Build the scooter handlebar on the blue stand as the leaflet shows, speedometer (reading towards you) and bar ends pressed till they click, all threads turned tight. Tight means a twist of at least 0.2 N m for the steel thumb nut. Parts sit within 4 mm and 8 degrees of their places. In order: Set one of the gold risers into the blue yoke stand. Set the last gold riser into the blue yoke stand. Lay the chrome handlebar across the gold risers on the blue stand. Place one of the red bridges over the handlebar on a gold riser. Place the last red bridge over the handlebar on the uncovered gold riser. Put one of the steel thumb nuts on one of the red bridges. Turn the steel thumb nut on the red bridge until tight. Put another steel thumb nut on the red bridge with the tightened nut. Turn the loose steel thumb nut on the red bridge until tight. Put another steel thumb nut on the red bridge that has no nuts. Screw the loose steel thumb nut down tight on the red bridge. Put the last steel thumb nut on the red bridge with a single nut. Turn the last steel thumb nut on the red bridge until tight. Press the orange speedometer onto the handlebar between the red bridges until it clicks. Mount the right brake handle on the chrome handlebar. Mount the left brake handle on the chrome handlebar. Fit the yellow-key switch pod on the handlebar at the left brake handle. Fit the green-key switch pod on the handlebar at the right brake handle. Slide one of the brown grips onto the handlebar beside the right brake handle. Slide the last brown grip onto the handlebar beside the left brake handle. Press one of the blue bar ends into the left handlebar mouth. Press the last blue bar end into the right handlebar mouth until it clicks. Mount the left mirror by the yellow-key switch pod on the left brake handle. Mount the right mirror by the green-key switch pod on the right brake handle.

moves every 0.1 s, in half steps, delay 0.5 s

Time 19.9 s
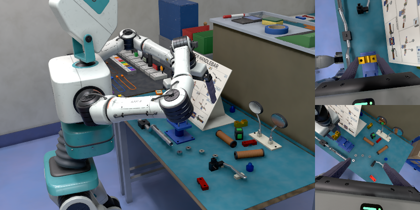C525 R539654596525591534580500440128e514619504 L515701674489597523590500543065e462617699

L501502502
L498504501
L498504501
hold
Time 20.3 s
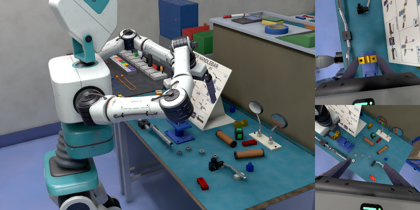C525 R539654597525591534580500440128e514619504 L515701674489597523590500544065e463617699

hold
hold
L500498500
L500494500500502500500
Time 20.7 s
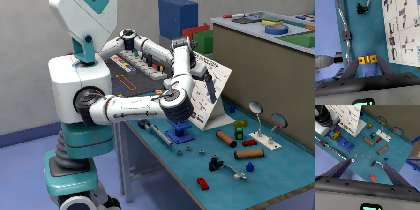C525 R539654597525591534580500440128e514619504 L515702674489597523590500544065e463618699

L499492498
hold
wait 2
L500512500
L501526502497500499500
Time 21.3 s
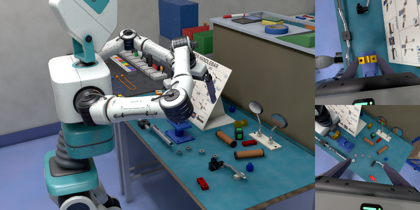C525 R539654597525591534580500440128e514619504 L515701674489597523590500543065e462618699

L501534502
L502534499
L500530500
L500524500
L500518500
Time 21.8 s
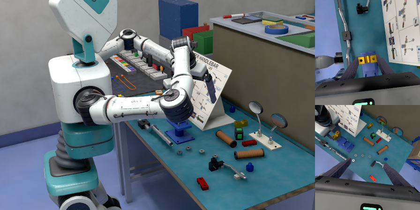C525 R539654596525591534580500440128e514619504 L515702673489597523590500543065e462618699

L500512500
hold
L500504500
hold
